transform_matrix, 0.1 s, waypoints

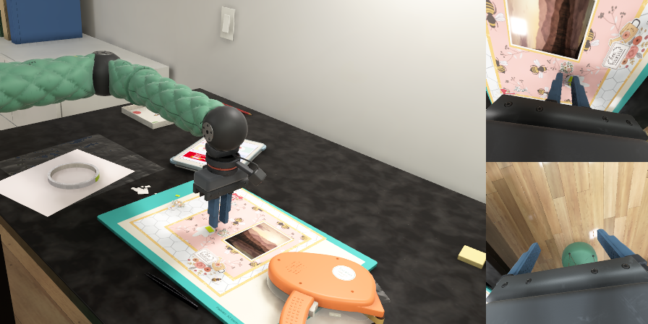R 806 7 174, 0 0 -100, 0 -100 0, 110. L 490 748 40, -1 0 -100, -4 -100 0, 18. Camera 1116 134 603, -61 66 -44, 71 70 8
right matrix: 1.000 -0.001 -0.002 0.806 -0.001 -1.000 -0.003 0.007 -0.002 0.003 -1.000 0.174; gripper: 0.110
left matrix: 0.999 -0.041 -0.006 0.490 -0.041 -0.999 -0.003 0.748 -0.006 0.003 -1.000 0.040; gripper: 0.018

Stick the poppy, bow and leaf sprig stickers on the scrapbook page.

right matrix: 1.000 -0.001 0.000 0.805 -0.001 -1.000 -0.001 0.007 0.000 0.001 -1.000 0.174
left matrix: 0.999 -0.043 -0.002 0.512 -0.043 -0.999 0.001 0.751 -0.002 -0.001 -1.000 0.031; gripper: 0.017
